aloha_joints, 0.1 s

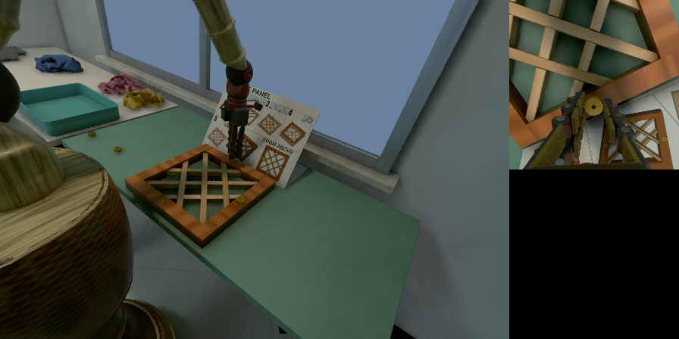R joints 12 24 34 87 0 34 -162, 594 -120 89, 0 0 -100, 50 86 0, 26. Torso joints 249. Base. Camera -67 -546 567, 73 37 -57, 52 -85 12
[0.211, 0.421, 0.594, 1.525, 0.001, 0.595, -2.825, 0.20, 0.249, 0.000, 0.000, 0.000]

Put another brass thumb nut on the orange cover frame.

[0.212, 0.437, 0.592, 1.511, 0.001, 0.597, -2.827, 0.12, 0.249, 0.000, 0.000, 0.000]
